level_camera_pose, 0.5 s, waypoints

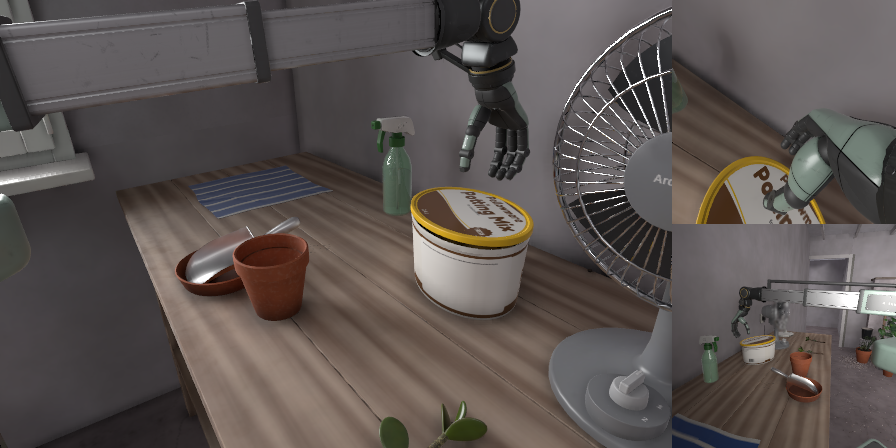R 227 225 701, -28 94 -18, 80 34 49, 63, tips 15 8 125, 21 86 125, 4 85 126, -13 86 121. Camera 390, -2 41 91, 100 6 0
R557556425472594482580534549063t500500500i500500500m500500500r500500500

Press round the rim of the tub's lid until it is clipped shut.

R557562425471594482580534549062i500499500
